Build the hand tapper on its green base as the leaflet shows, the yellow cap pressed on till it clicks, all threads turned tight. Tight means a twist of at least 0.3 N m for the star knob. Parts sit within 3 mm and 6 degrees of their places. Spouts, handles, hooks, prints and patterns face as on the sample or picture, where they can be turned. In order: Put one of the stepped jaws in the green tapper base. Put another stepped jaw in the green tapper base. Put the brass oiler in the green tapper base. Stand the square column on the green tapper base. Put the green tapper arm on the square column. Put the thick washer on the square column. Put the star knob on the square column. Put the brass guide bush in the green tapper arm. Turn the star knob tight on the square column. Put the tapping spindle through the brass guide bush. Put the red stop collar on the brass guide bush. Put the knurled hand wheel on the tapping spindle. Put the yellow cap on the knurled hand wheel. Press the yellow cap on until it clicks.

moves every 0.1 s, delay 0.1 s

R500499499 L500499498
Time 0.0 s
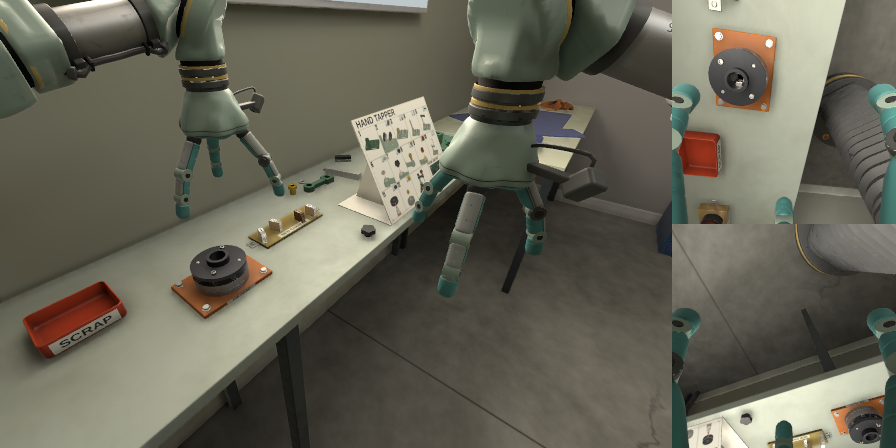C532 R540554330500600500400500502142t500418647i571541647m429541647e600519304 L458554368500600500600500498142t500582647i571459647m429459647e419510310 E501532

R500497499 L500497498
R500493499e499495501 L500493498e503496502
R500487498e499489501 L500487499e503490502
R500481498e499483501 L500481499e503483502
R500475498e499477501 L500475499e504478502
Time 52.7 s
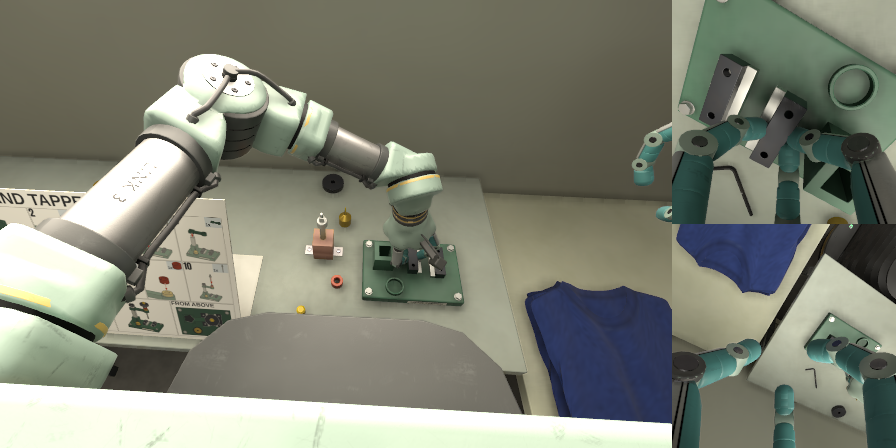C556 R602574314500600500400500505045t500469647i526515646m474515646e642536261 L539648334516599500442509419012t500511643i522488647m493501644e466557332 E503556

hold
L497499500501500499500
L497496499
hold
L497496498
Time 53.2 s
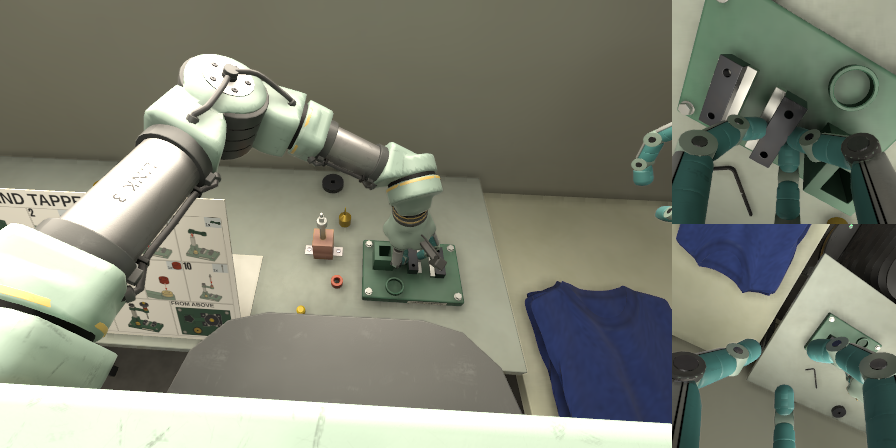C556 R602574314500600500400500505045t500469647i526515646m474515646e641536261 L538648333516599500443510419012t500511643i522488647m494501644e466557332 E503556

L498498498
L498500498
L498502498
L498504498
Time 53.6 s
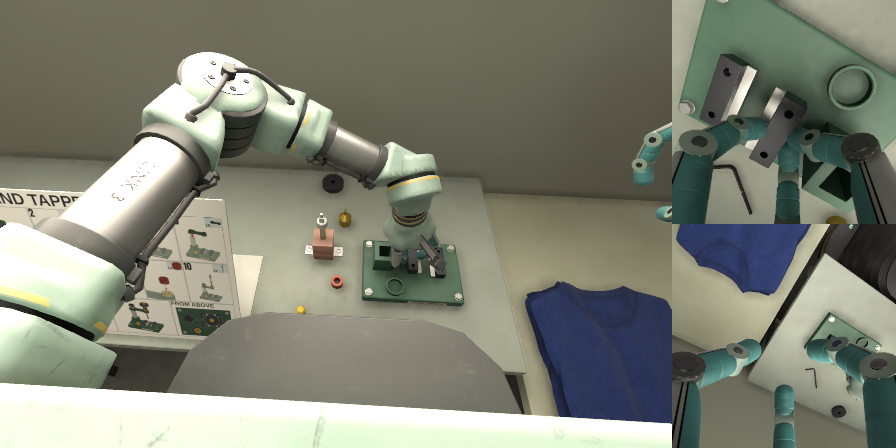C556 R602574314500600500400500505045t500469647i526515646m474515646e642536260 L539648333516599500443510419012t500511643i522488647m494501644e466557332 E503556

hold
hold
hold
hold
L499501499500498501500
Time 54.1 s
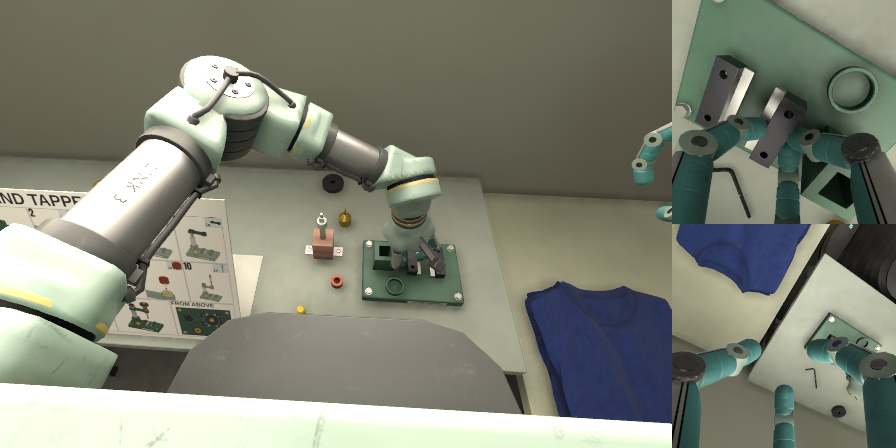C556 R602574314500600500400500505045t500469647i526515646m474515646e642536261 L538649333516599500443510419012t500511643i522488647m493501644e466558332 E503556

L499502499500496502500
L499504499500495503500
L499505499501495502500t500496498i483511492m513501493
Lt500499499i494504498m505499498
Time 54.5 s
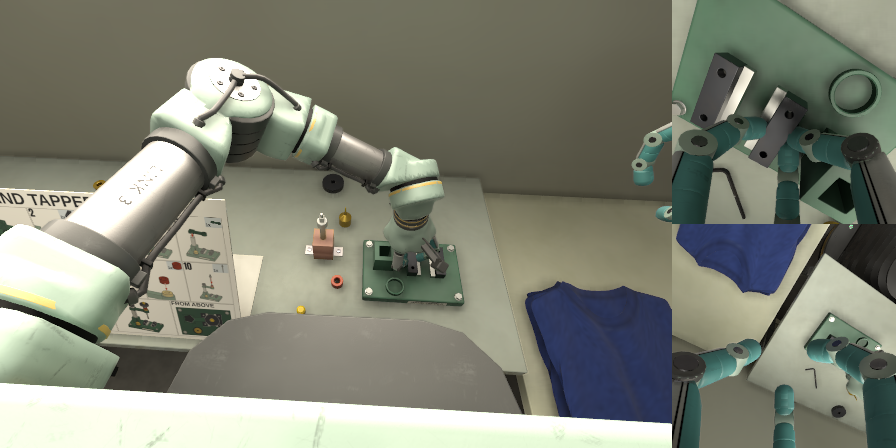C556 R602574314500600500400500505045t500469647i526515646m474515646e642536260 L539651333513599501447508416012t500511643i522489647m494501644e468558331 E503556

Lt500501500i500499500m499500500
Lt500502500i501498500m498499500
Lt500503500i502498500m497498500
Lt500504500i503497500m496498500
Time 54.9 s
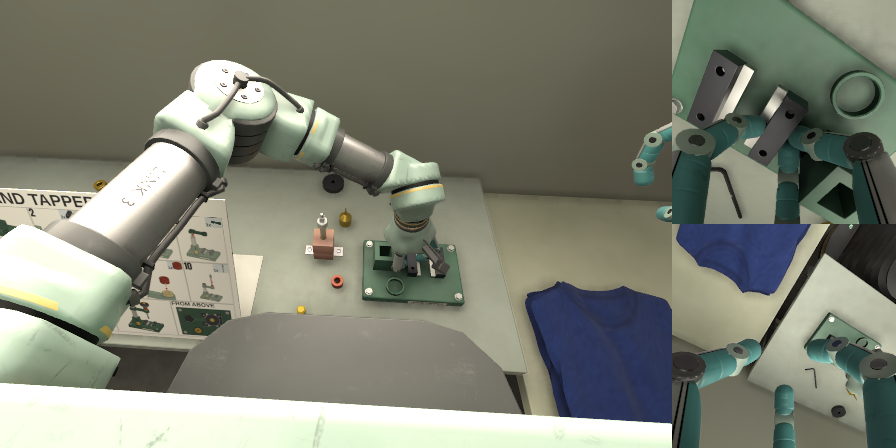C556 R602574314500600500400500505045t500469647i526515646m474515646e642536260 L539651333513599502448509415017t500514644i524487647m492500644e469558331 E503556

Lt500516502i510493500m480486502
Lt500517503i512492500m476482502
Lt500513502i509494499m483486502
Li500499500m493494501
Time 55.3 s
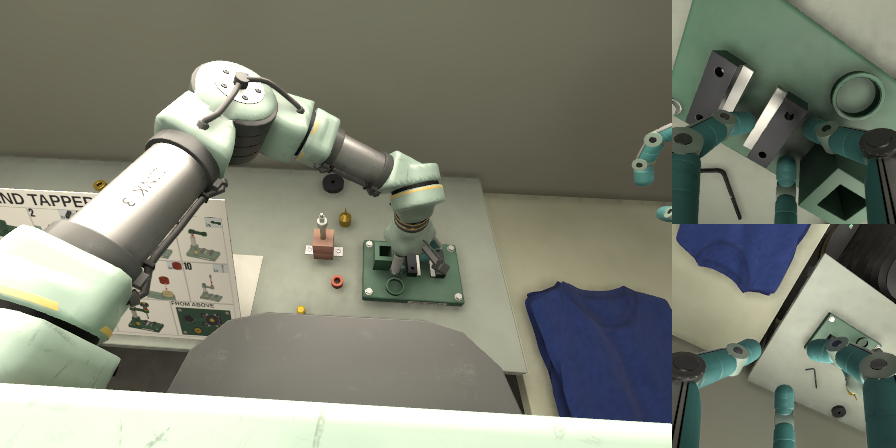C556 R602574314500600500400500505045t500469647i526515646m474515646e642536260 L539651333513599502448509415051t500530646i534480647m472485646e469559331 E503556

Li495503500m500499501
Lt500501500i494504500
hold
hold
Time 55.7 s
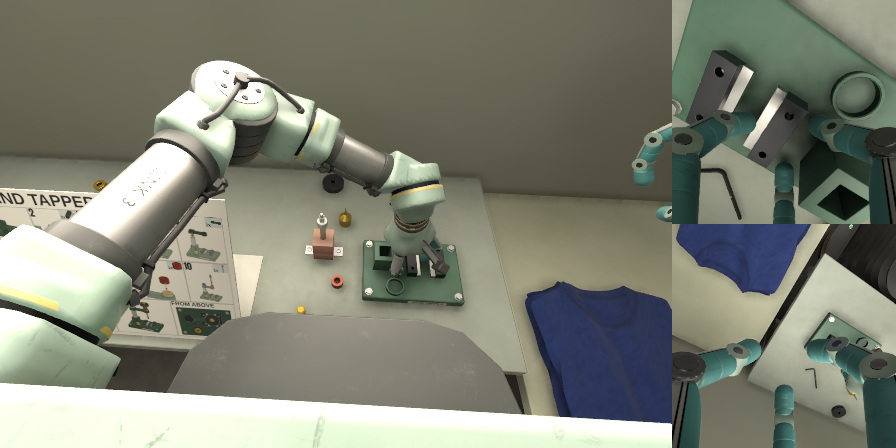C556 R602574314500600500400500505045t500469647i526515646m474515646e642536260 L539651333513599502448509415049t500532646i530483647m472484647e469559331 E503556

L498487499
L498475499499499501500i499500500e496488502
L496456501499493501500e494473503
L492448505498487502500m501500500e491468504
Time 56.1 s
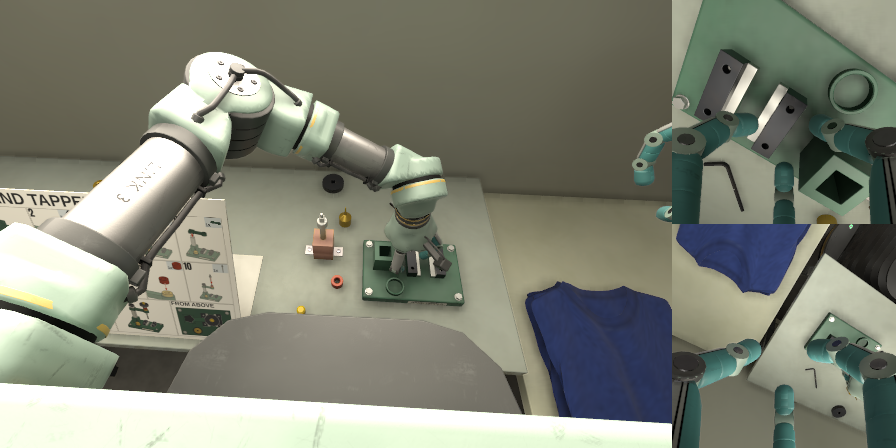C556 R602574314500600500400500505045t500469647i526515646m474515646e642536260 L538645333512599501449508414049t500532646i529484647m472484647e468554331 E503556

L478453518498482503500t500496499i494503498m507504498
L464469530497480504500t500499500i498501500m501501500
L454487540497479504500t500495499i493504498m507504498
L450496545498479504500t500501501i501499501m498499501
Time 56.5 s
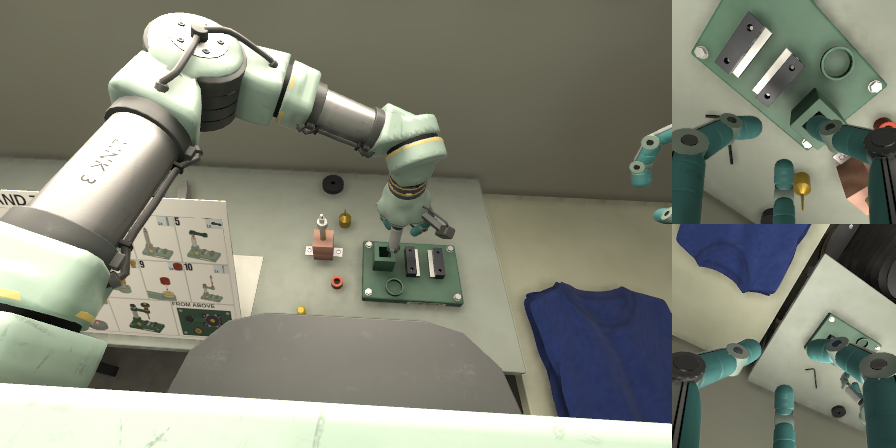C556 R602575314500600500400500505045t500469647i526515646m474515646e642537260 L529634342508600501469504405042t500530646i525485646m476486646e459547333 E503556

L448503546499479504500i502499501
L449506544499479504500
L455509538499479504500
L464511530499480503500m499499500
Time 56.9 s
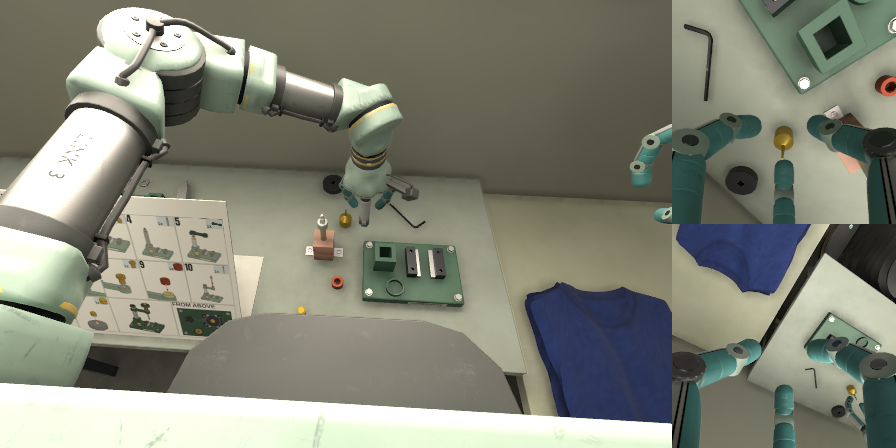C556 R602575314500600500400500505045t500469647i526515646m474515646e642537260 L513636356504600501493501400045t500531647i526485647m474485647e450547334 E503556

L476512520500483503500
L486511512500487502500
L493507505500492502500
L496503501
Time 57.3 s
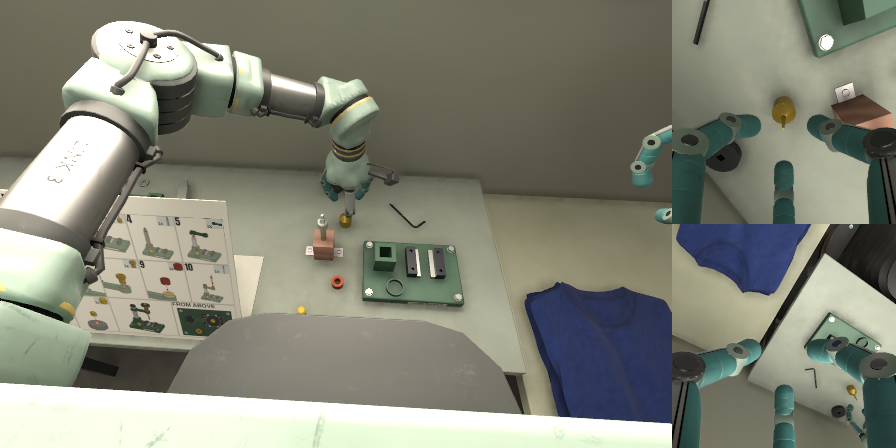C556 R603575314500600500400500505045t500469647i526515646m474515646e642537260 L506640362501600500510500400045t500531647i527485647m473485647e448551334 E503556

hold
hold
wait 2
L500520499
L500540499
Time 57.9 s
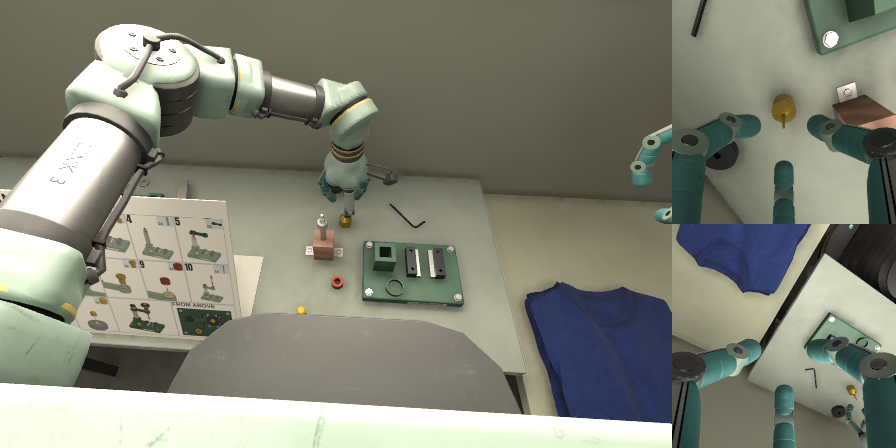C556 R602575314500600500400500505045t500469647i526515646m474515646e642537260 L506640363500600500511500401045t500531647i527485647m473485647e448551334 E503556

L500549498
L500539499
L500522499
hold
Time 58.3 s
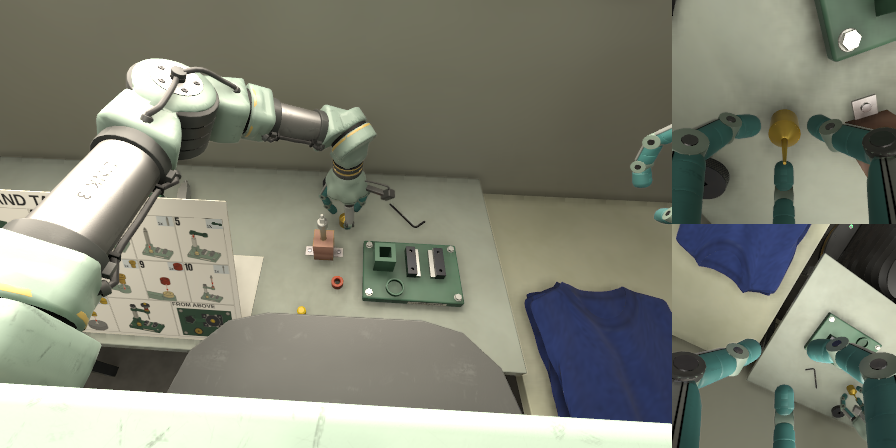C556 R602575314500600500400500505045t500469647i526515646m474515646e642537260 L506654363500600500511500401045t500531647i527485647m473485647e451562333 E503556

L499502498
Lt500496500i496502500m504502500
Lt500495500i496503500m505503500
Lt500495500i495503500
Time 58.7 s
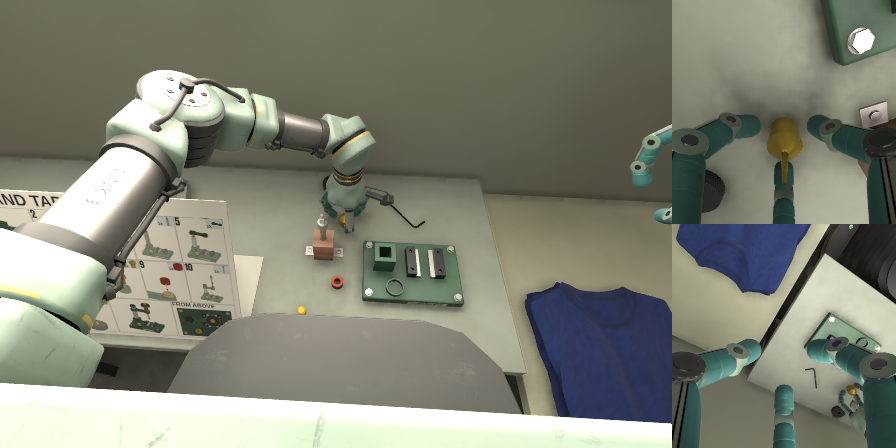C556 R602575314500600500400500505045t500469647i526515646m474515646e642537260 L506656362500600500511500401042t500529647i525485647m475485647e452562333 E503556

Lt500495500i495503500m505503500
Lt500495500i495502500m505503500
Lt500495500i495503500m505503500
Lt500495500i495503500m505503500
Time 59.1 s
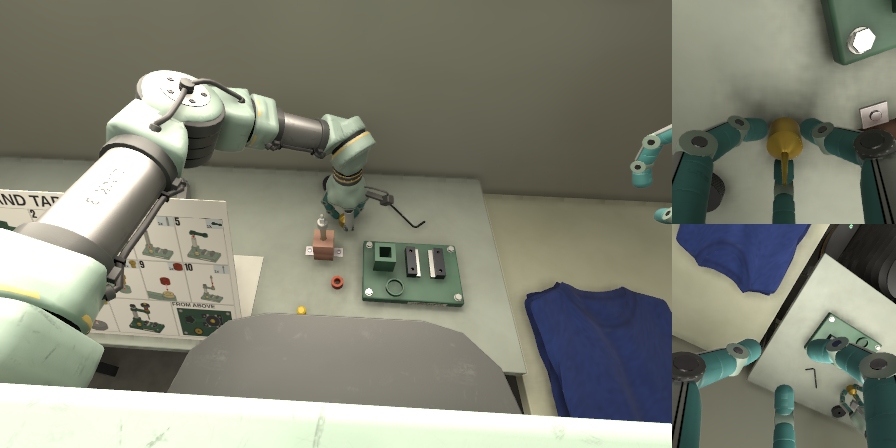C556 R602575314500600500400500505045t500469647i526515646m474515646e642537260 L506656362500600500511500401029t500523647i520489647m481489647e452562333 E503556

Lt500499500i498501500m501501500
Lt500495497i493504496m507504496
Lt500489494i487508492m514508492
Lt500485493i482510490m519511489
Lm518510490
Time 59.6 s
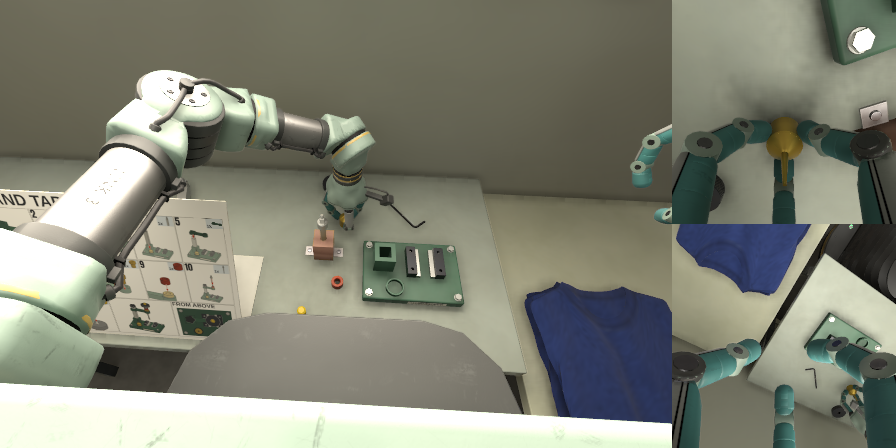C556 R602575314500600500400500505045t500469647i526515646m474515646e642537260 L506656362500600500511500401024t500521646i517490646m483490646e452562333 E503556

hold
hold
L500487496
L502476492500499500500
L509463481500495500500
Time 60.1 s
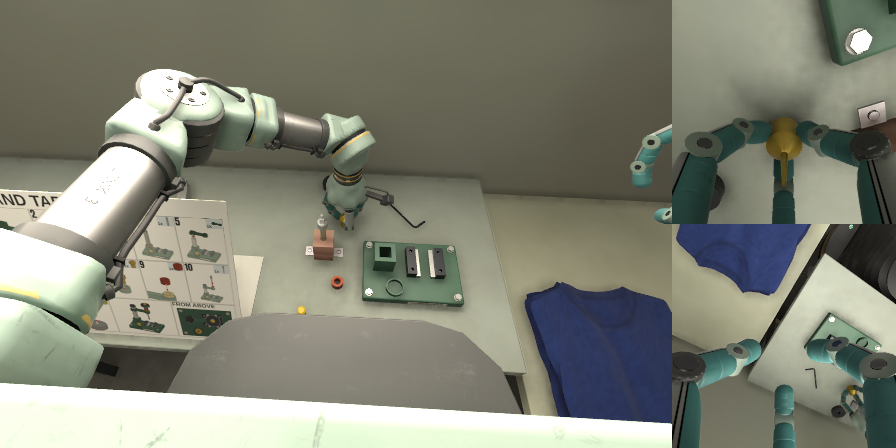C556 R602575314500600500400500505045t500469647i526515646m474515646e642537260 L507653362500600500511500401024t500520646i517490646m483490646e451560333 E503556

L516457468500491499500
L522455457500488499500
L525457452500487499500
L527464448500486499500
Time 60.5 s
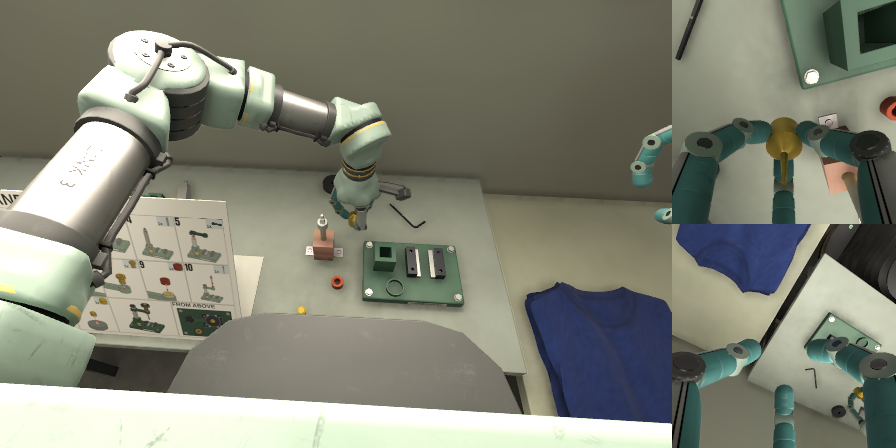C556 R603575314500600500400500505045t500469647i526515646m474515646e642537260 L513639350501600501522500403024t500520646i517490646m483490646e451550334 E503556

L529470445500486499500
L530479442499486499500
L531487441499486499500
L530501443499486499500e531513496
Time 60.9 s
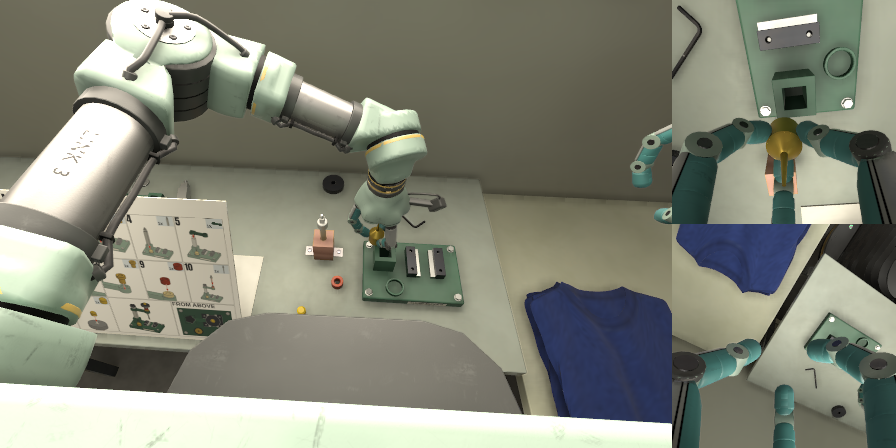C556 R602575314500600500400500505045t500469647i526515646m474515646e642537260 L524632332502600501538500407024t500520646i517490646m483490646e458545333 E503556

L527514448500486499500e532521496
L519528463500486499500e523531496
Re500501501 L509534480500486499500
L502531493499488499500
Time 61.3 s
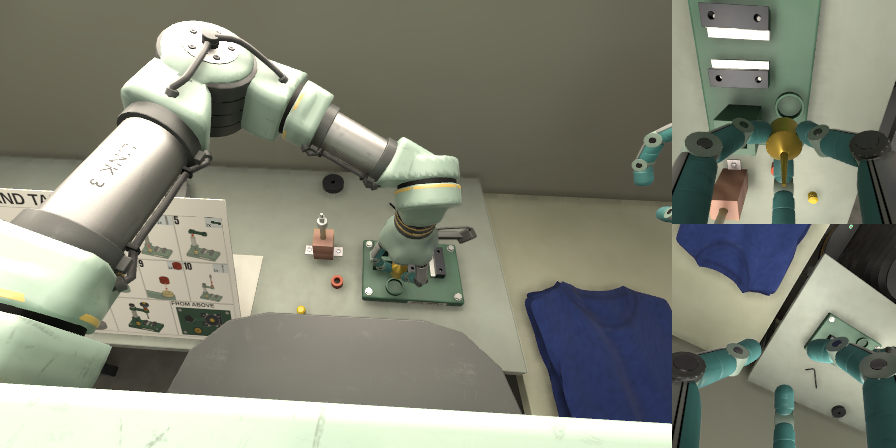C556 R602574314500600500400500505045t500469647i526515646m474515646e641536261 L531638318502600501552500415024t500520646i517490646m483490646e466551332 E503556

L499522498499491499500
hold
hold
L499500499
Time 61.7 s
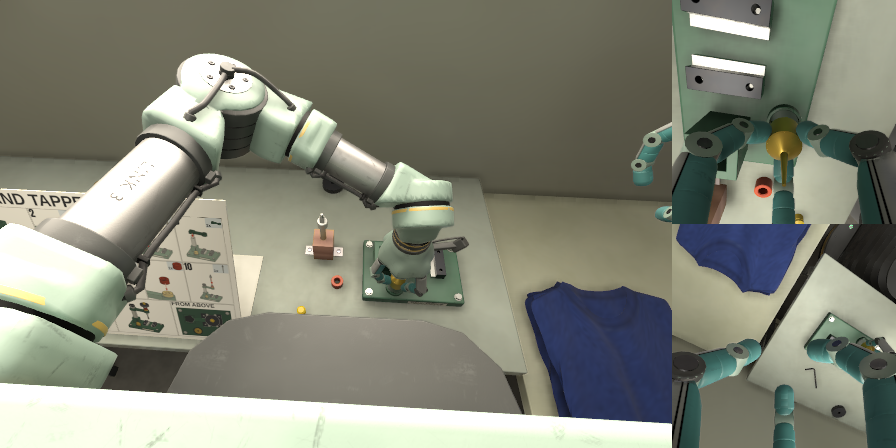C556 R602574314500600500400500505045t500469647i526515646m474515646e642536260 L531644318503600500559498419024t500520646i517490646m483490646e467557331 E503556

hold
hold
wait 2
L498498499501499500500
L498498500m517511491
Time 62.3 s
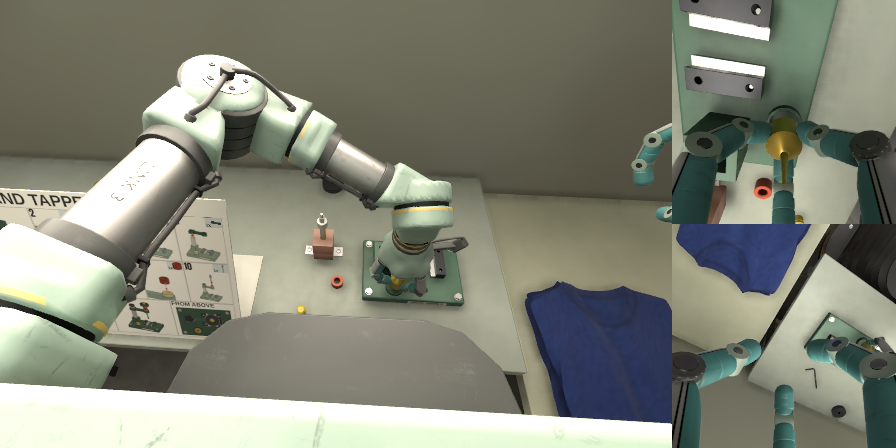C556 R602574314500600500400500505045t500469647i526515646m474515646e642536260 L531645318503600500559498419024t500520646i517490646m483490646e466557331 E503556

hold
L499499499500500500500
L499499499
hold
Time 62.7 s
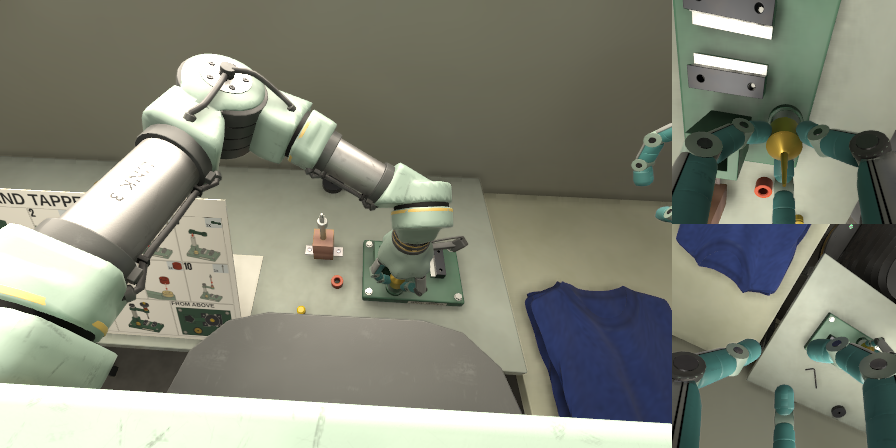C556 R602574314500600500400500505045t500469647i526515646m474515646e642536260 L531645318503600501559499420024t500520646i517490646m483490646e466557332 E503556

hold
L499501498
L499504498
L499507498
L499507498
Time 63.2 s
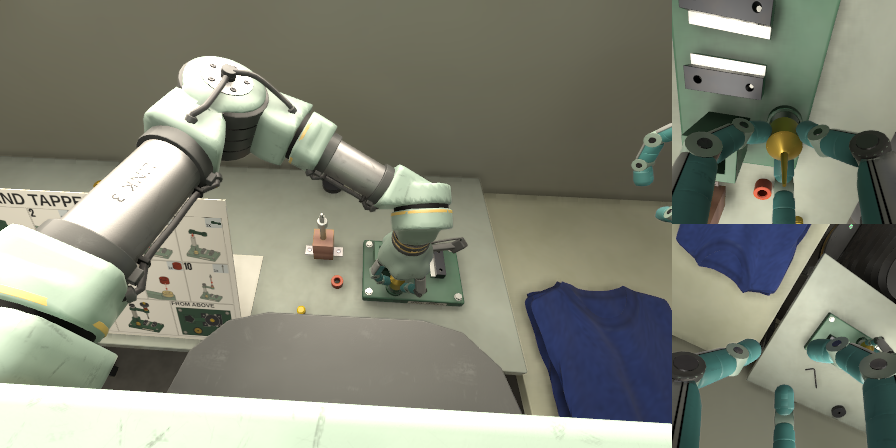C556 R602574314500600500400500505045t500469647i526515646m474515646e642536260 L531646318503600501559499419024t500520646i517490646m483490646e467558331 E503556

L499506499
L499505499
L499505500
L499505499
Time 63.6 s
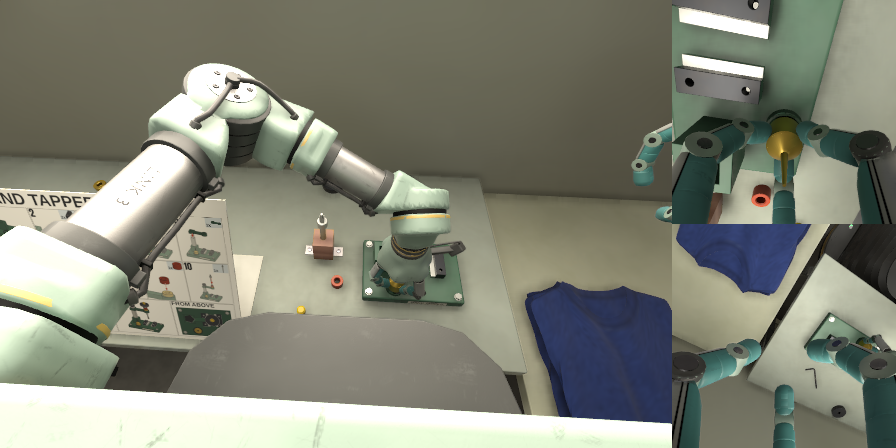C556 R602574314500600500400500505045t500469647i526515646m474515646e642536260 L531648318503600501559499419024t500520646i517490646m483490646e467560331 E503556

L499505499
L499504499
L499502499
hold
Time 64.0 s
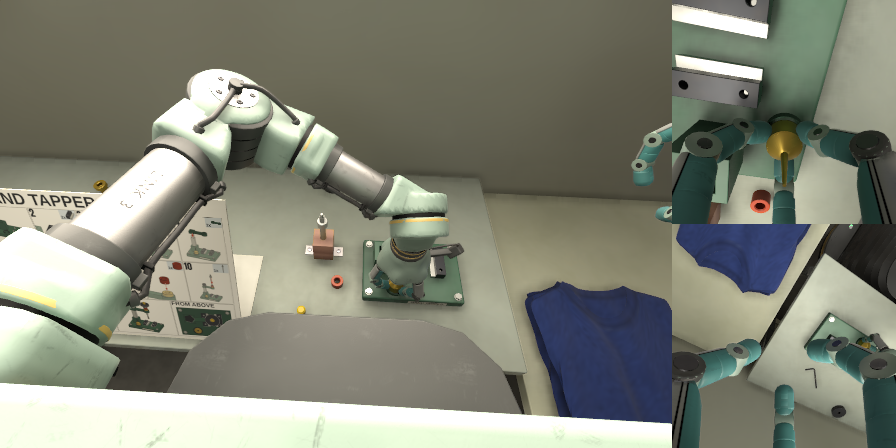C556 R602574314500600500400500505045t500469647i526515646m474515646e642536260 L531650318503600501559499419024t500520646i517490646m483490646e467561331 E503556

hold
Lt500493497i491505496m509505496
Lt500501500i499500500m501500500
Lt500502500i501499500m499499500
Lt500502500i502499500m498499500
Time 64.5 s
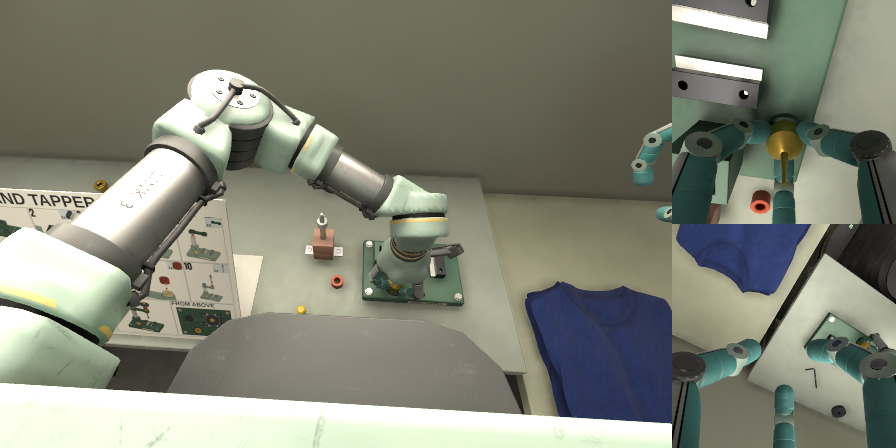C556 R602574314500600500400500505045t500469647i526515646m474515646e642536260 L531650318503600501559499419026t500522646i518489647m482490647e467561331 E503556

Lt500503500i503498500m497498500
Lt500506500i505497500m494497500
Lt500505500i505497500
Lm496498500
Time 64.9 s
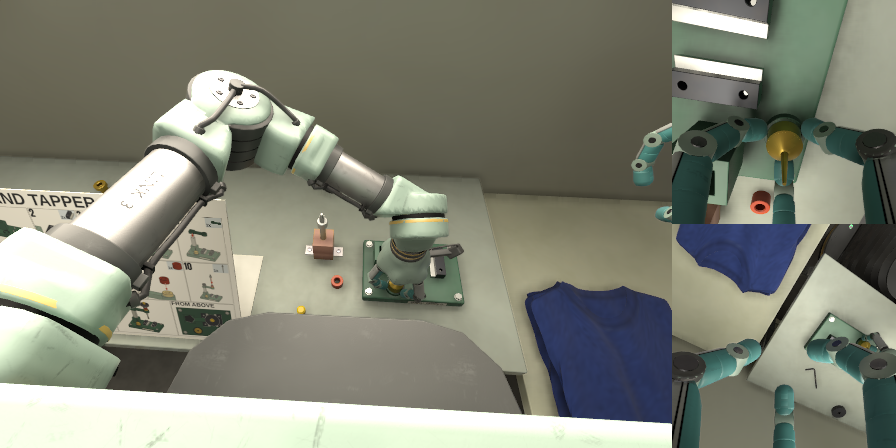C556 R602574314500600500400500505045t500469647i526515646m474515646e642536260 L531650318503600501559499419037t500527646i523487647m477487647e467561331 E503556

hold
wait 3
R499507506500493500500t500491500i508504500m492504500 L498487498t500509500i508496500m493495500
R500517514500485500500 L497474498m492495500
R500531527500479500500t500493500 L494454496500499500500
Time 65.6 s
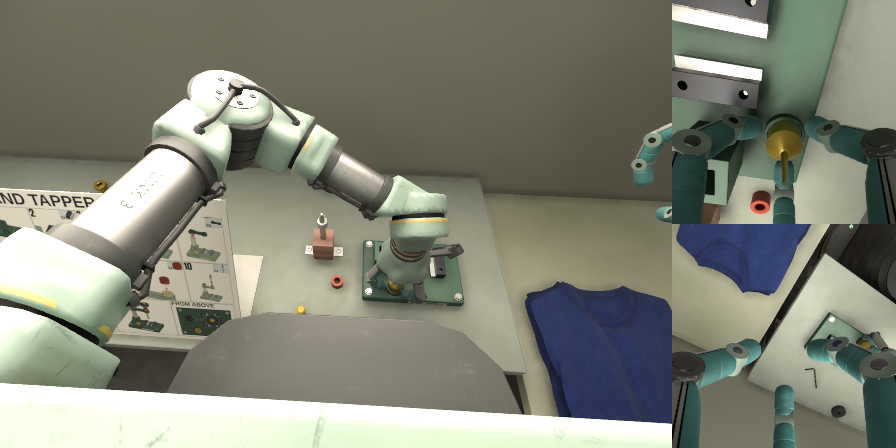C556 R602575315500600500400500502053t500465647i529517646m471517646e642537261 L531649318503600501559499419048t500532646i528484647m472484647e467559331 E503556

R501541536501478500500 L489442494500497500500
R501547542501478500500 L485433491500496500500
R502550543501478500500 L482430490500495500500
R501550543501477500500 L481429489499495500500
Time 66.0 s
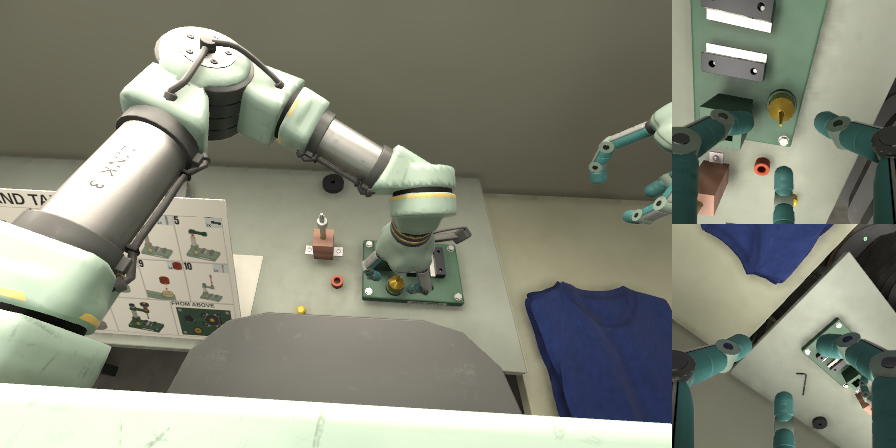C556 R603589327500600500403499477062t500461647i534519646m466519646e639541269 L528630316503600501562499421059t500537646i532482647m467481647e461544333 E503556

R502549542501477500500 L481430489499495501500e479456498
R501544538501477500500 L481430489499495501500
R501536532501478499500 L479431489499495501500
R500526523501481499500 L472434492500495501500
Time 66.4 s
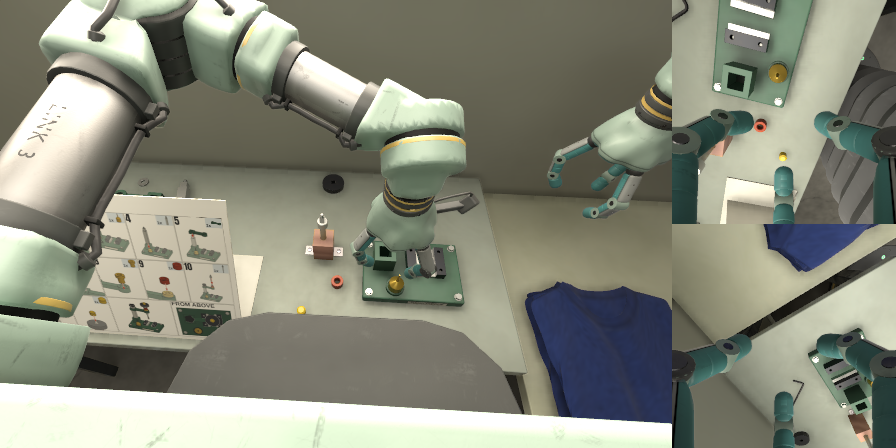C556 R604606341499600500412499452062t500461647i534519646m466519646e635546279 L522607313503600501566499425059t500537646i532481647m467481647e454529331 E503556

R500517515501485499500 L464439494500496501500
R499508507501491500500 L453448498500496501500
R499502502 L444459502499495500500
L436473507499495500500
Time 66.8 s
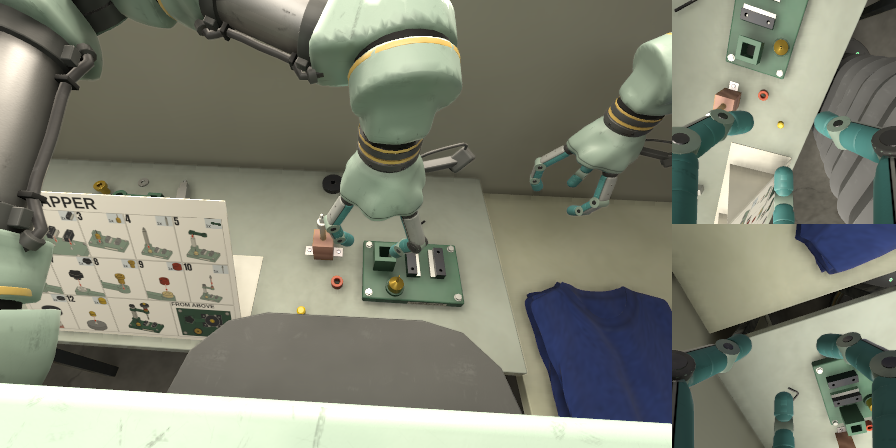C556 R604612347500600500422500438062t500461647i534519646m466519646e633547282 L510587312502600501570499429059t500537646i532481647m467481647e438516327 E503556

L431484511499495500500
L429493513500495501500
L429497514500495501500
L429499513500495501500
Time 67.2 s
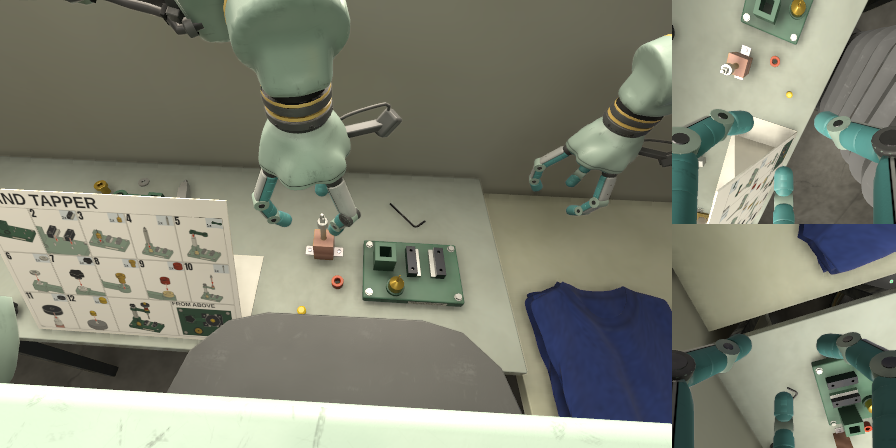C556 R605612347500600500422500438062t500461647i534519646m466519646e634548282 L488582316502600500574499433059t500537646i532481647m467481647e414515321 E503556

L429499513500495501500
L429499513500495501500
L429499514500496501500
L429499514500496501500
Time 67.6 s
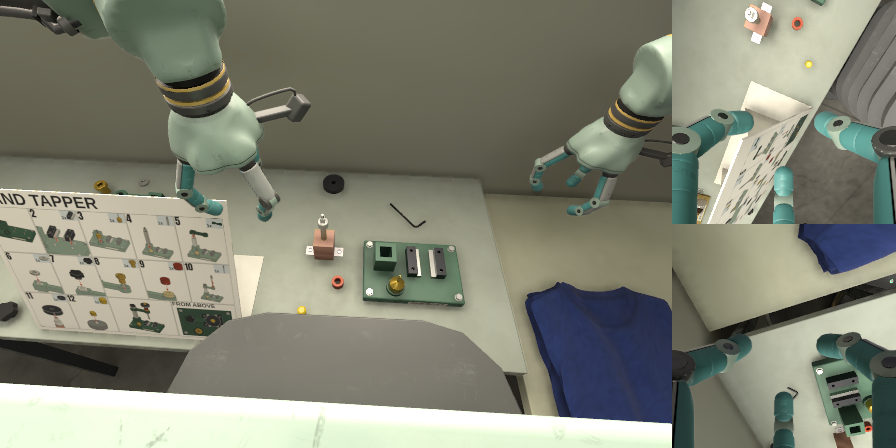C556 R605612347500600500422500438062t500461647i534519646m466519646e634548282 L464582320502600500578499437059t500537646i532481647m467481647e391518308 E503556

L430499514500495501500
L438499512500495501500
L448499510500495501500
L462499507500496501500
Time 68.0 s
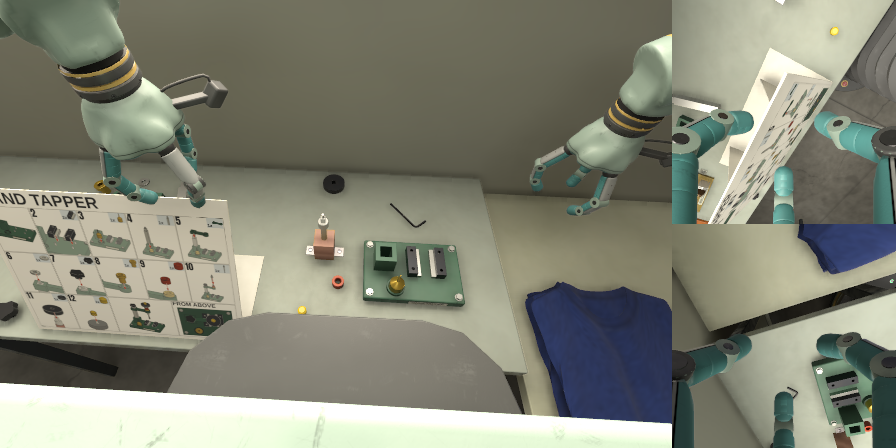C556 R605612347500600500422500438062t500461647i534519646m466519646e635548282 L442582325501600500581499442059t500537646i532481647m467481647e376523294 E503556

L475499504500497501500
L487499502
hold
hold
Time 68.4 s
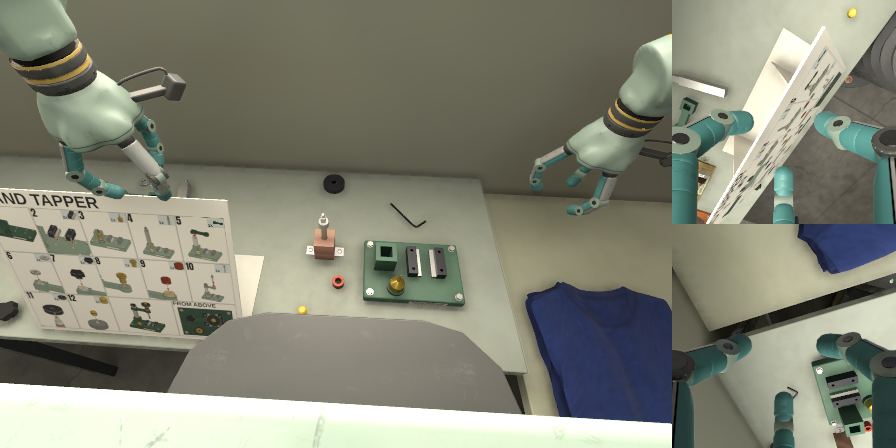C556 R605612347500600500422500438062t500461647i534519646m466519646e635548282 L434582327501600500583499444059t500537646i532481647m467481647e373524290 E503556

hold
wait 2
L500499498
L501499498
R501499499
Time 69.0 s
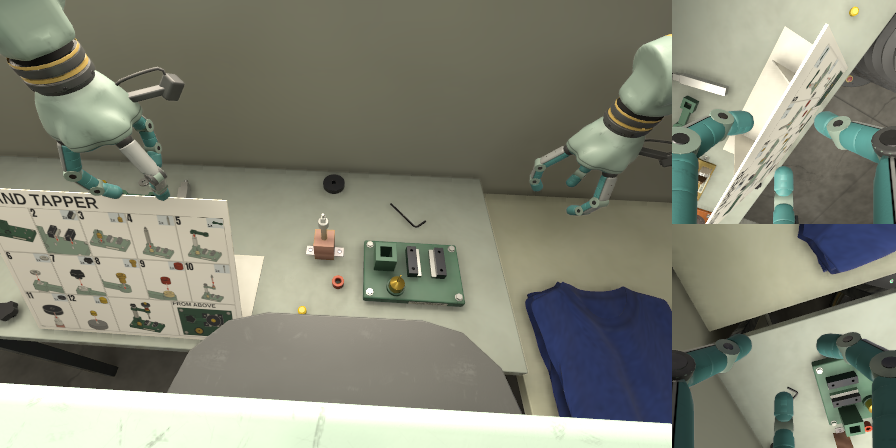C556 R605612347500600500422500438062t500461647i534519646m466519646e634548282 L434582327500600500583500444059t500537646i532481647m467481647e373524290 E503556

hold
hold
hold
hold
R499498498 B500502500
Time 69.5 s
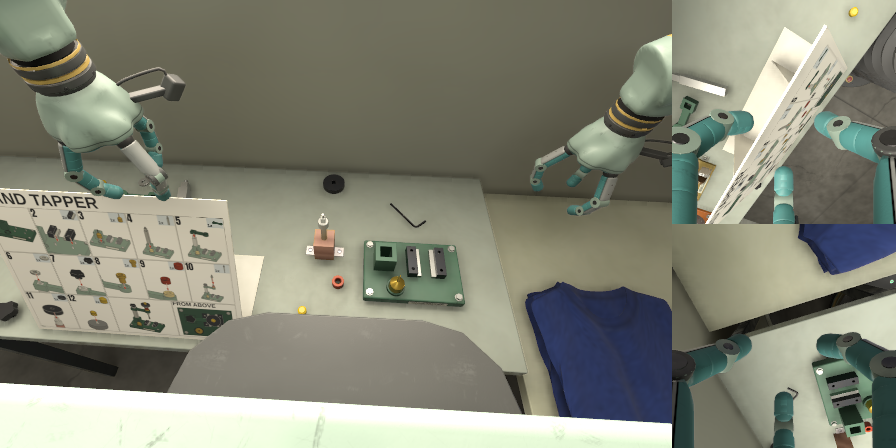C556 R605612347500600500422500438062t500461647i534519646m466519646e634548282 L434582327500600500583500444059t500537646i532481647m467481647e373524291 E503556

B499509500
B497520500
B495532500
B493543500
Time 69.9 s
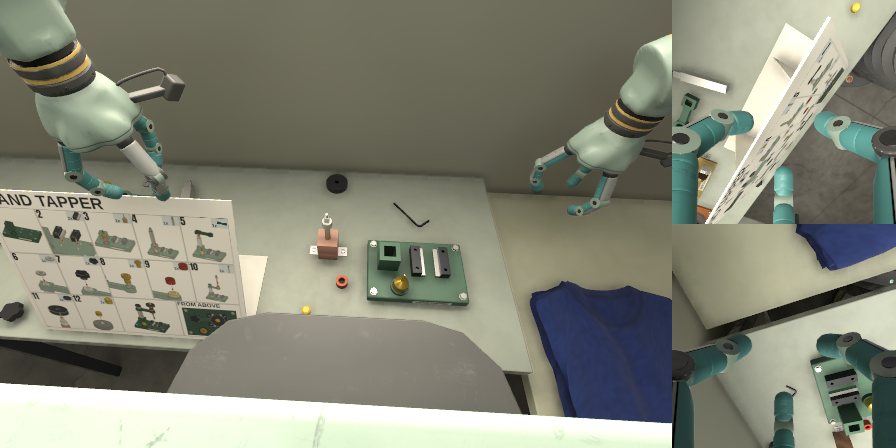C556 R604613347499600500422499438062t500461647i534519646m466519646e631547282 L433582327500600500583500444059t500537646i532481647m467481647e370524290 E503556

B491552500
B490559501
B490563501
B490566500
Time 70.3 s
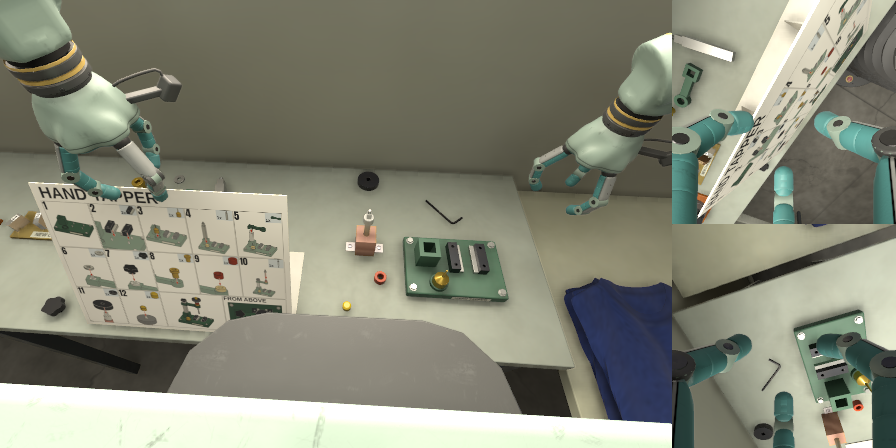C556 R605611347500600500422500438062t500461647i534519646m466519646e635547283 L433582327501600500583499444059t500537646i532481647m467481647e373524290 E503556

B489567500
B489566500
B490562500
B491557500
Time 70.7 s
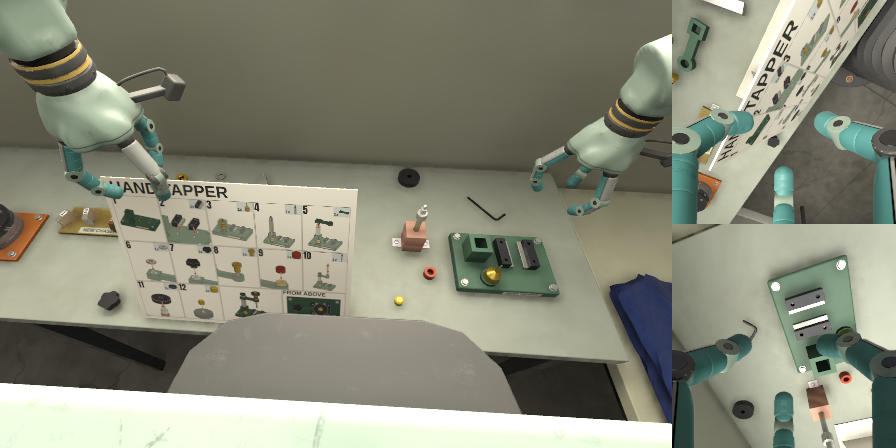C556 R605612347500600500422500438062t500461647i534519646m466519646e635548282 L434582327501600500583499444059t500537646i532481647m467481647e374524291 E503556

B492551501
B493542501
B495532500
B497521500
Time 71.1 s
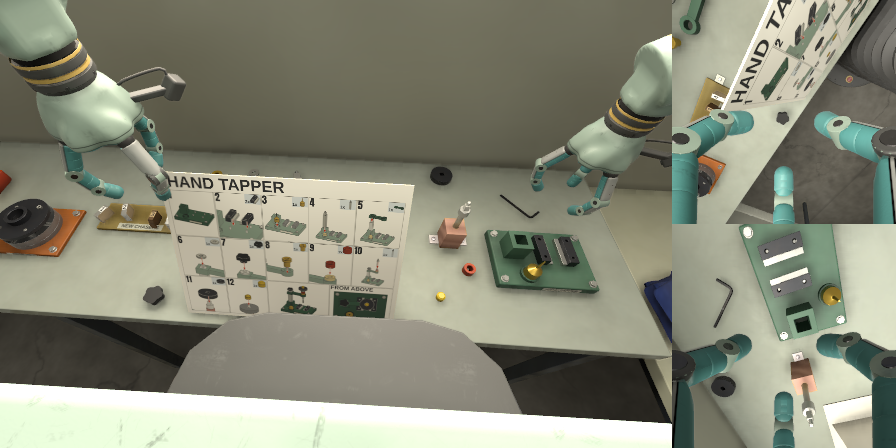C556 R606611347500600500422500438062t500461647i534519646m466519646e637548282 L435583327501600500583499444059t500537646i532481647m467481647e376524291 E503556

R505501499 B499510500
B500505507
B503509519
B505519535
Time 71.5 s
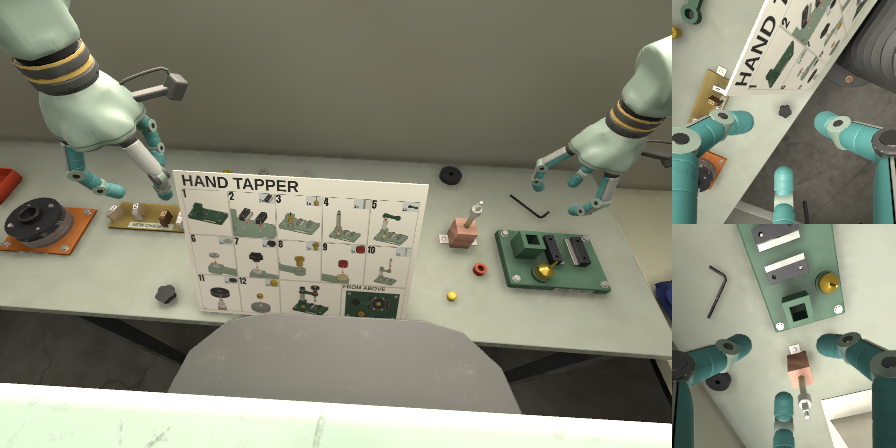C556 R605613347499600500422500438062t500461647i534519646m466519646e633548282 L434582327500600500583500444059t500537646i532481647m467481647e372524292 E503556

B507528549
B508535561
B509540570
B509543576
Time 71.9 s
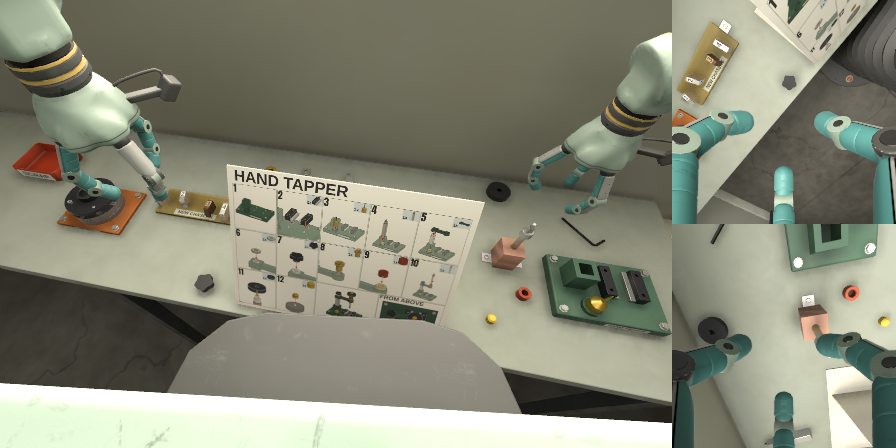C556 R604612347500600500422500438062t500461647i534519646m466519646e633547283 L432583327501600500583499444059t500537646i532482647m467481647e372525289 E503556

B509544578
B509542577
B509540573
B508536565
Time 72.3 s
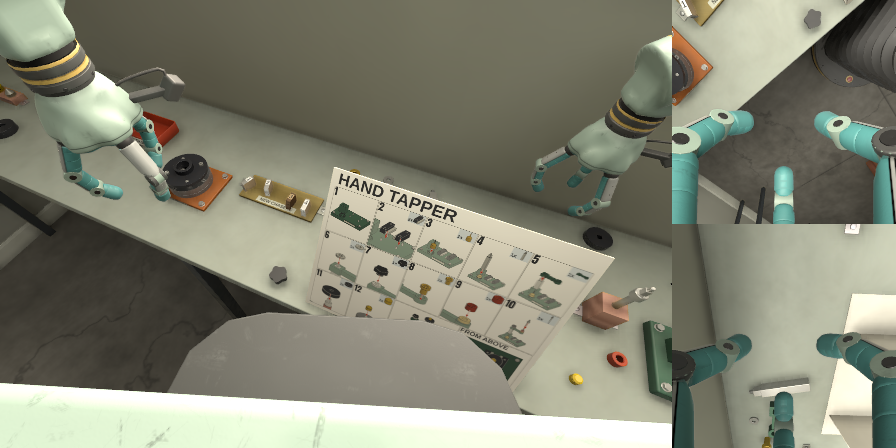C556 R605612346500600500422500438062t500461647i534519646m466519646e635547281 L434582327501600500583499444059t500537646i532482647m467481647e373524290 E503556

B507530554
B505522541
B504514526
B502506511
